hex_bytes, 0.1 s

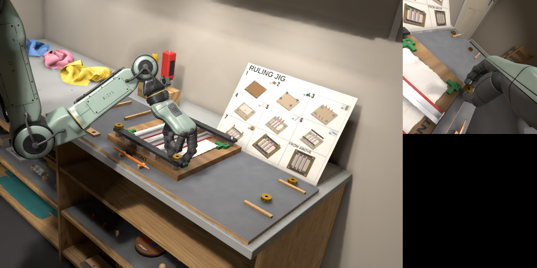R -3 566 1061, -1 100 2, 86 2 -51, 21, tips 19 36 148, 31 76 150, 7 77 150, -13 50 69. Base. Camera 1406, 5 42 91, 99 -12 0

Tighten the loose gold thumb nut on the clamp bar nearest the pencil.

8028007FB7FE7FE87AF1E800800800800800800800800800800800800800800800
